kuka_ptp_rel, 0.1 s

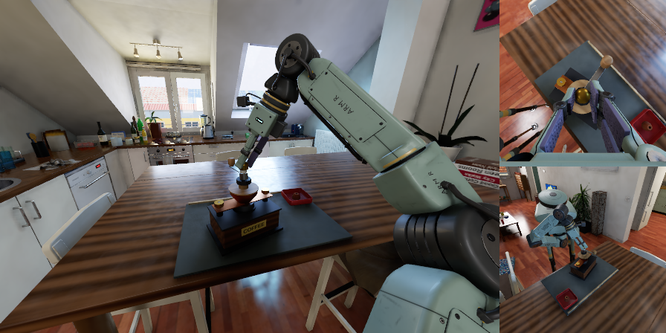R joints 44 119 -49 80 -51 102 -15, 655 129 226, 11 47 -87, 98 -22 1, 25. Torso joints 600. Base. Head 13 19. Camera 246 20 353, 92 21 -32, 22 -97 0

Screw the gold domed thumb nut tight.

PTP_REL {A1 0.71, A2 1.00, A3 1.17, A4 3.45, A5 -4.54, A6 -0.19, A7 13.68}
GRIP(18.8)
